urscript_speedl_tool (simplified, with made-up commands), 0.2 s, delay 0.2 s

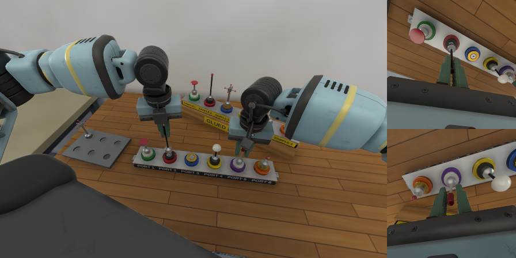R 156 408 304, 1 100 0, -98 1 19, 19. L -88 356 339, 1 100 0, 99 -1 11, 6. Base. Head 24 45. Camera 520, 0 71 71, 100 0 0

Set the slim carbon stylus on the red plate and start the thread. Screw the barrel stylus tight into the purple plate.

right: speedl(in_tool([0.000, 0.000, 0.000, -0.03, -0.01, -2.04]), a=5)
right: rq_move(211)
left: speedl(in_tool([0.000, 0.000, 0.029, 0.00, 0.00, 0.02]), a=5)
left: rq_move(255)
set_base([0.000, 0.000, 0.00])
set_head([0.00, 0.00])
